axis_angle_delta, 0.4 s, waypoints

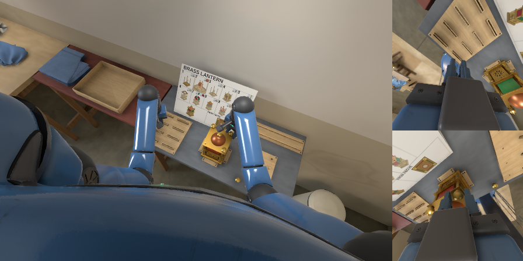R 488 -54 189, 0 0 -100, -57 -82 0, 33. L 450 298 189, 0 0 -100, 42 -91 0, 13. Base. Camera 91 16 948, 43 12 -89, 26 -97 0

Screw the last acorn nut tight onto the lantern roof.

right position: -0.2 -0.1 2.5; rotation: 0.00 0.01 1.00 10.2
base: 0.0 0.0 0.0
